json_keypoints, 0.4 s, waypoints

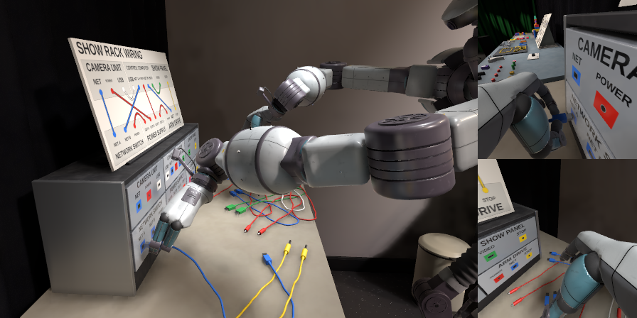R 780 -232 1008, 45 17 -88, 36 -93 0, 83, tips 21 -14 152, 22 125 154, 8 55 93. L 941 310 883, 47 6 -88, 1 -100 -6, 2, tips 25 -41 133, 28 -71 136, 9 -57 78. Base. Camera 697 960 1275, 8 -96 -26, -100 -8 -1
{"right": {"points": [726.3, -252.1, 1113.7, 761.4, -183.4, 1008.3, 798.3, -280.0, 1008.3], "thumb": [21.4, -13.8, 151.8], "index": [22.0, 125.4, 154.1], "middle": [8.3, 54.7, 92.7]}, "left": {"points": [884.6, 302.6, 988.2, 941.4, 299.0, 882.0, 941.1, 321.2, 883.4], "thumb": [25.0, -41.0, 132.9], "index": [27.9, -70.7, 135.7], "middle": [8.8, -56.6, 77.8]}, "base": [0.0, 0.0, 0.000]}

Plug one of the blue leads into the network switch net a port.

{"right": {"points": [726.1, -251.8, 1114.0, 761.2, -183.1, 1008.6, 798.1, -279.5, 1008.6], "thumb": [21.2, -13.5, 151.9], "index": [21.8, 129.5, 152.5], "middle": [8.3, 54.7, 92.6]}, "left": {"points": [889.8, 301.6, 987.7, 946.7, 300.1, 881.5, 946.1, 320.0, 882.8], "thumb": [27.0, -52.9, 128.0], "index": [29.5, -58.2, 128.1], "middle": [9.3, -56.5, 77.3]}, "base": [-0.1, 0.1, 0.000]}
